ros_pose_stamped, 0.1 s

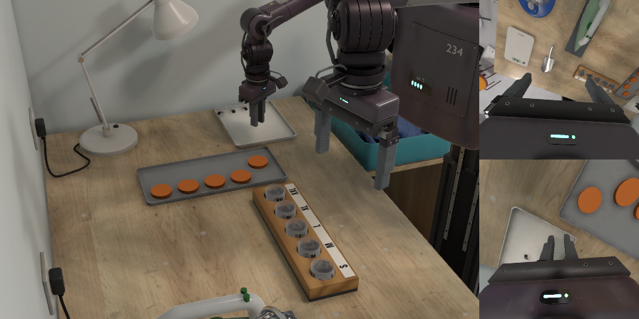R 164 -551 888, 0 0 -100, 97 25 0, 19. L 557 179 1269, 0 0 -100, 0 -100 0, 110. Base. Camera 1148 722 1774, -49 -68 -53, -81 59 -1
right_pose: {position: {x: 0.1641, y: -0.5508, z: 0.8877}, orientation: {x: -0.611, y: -0.792, z: -0.002, w: 0.000}}
right_gripper: {position: 0.0190}
left_pose: {position: {x: 0.5573, y: 0.1786, z: 1.2692}, orientation: {x: -1.000, y: 0.000, z: -0.002, w: 0.000}}
left_gripper: {position: 0.1100}
base: {forward: 0.0000, left: 0.0000, turn_left: 0.000}

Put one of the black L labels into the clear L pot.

right_pose: {position: {x: 0.1312, y: -0.5957, z: 0.8871}, orientation: {x: -0.615, y: -0.788, z: -0.001, w: 0.000}}
left_pose: {position: {x: 0.5574, y: 0.1786, z: 1.2691}, orientation: {x: -1.000, y: 0.000, z: -0.001, w: 0.000}}
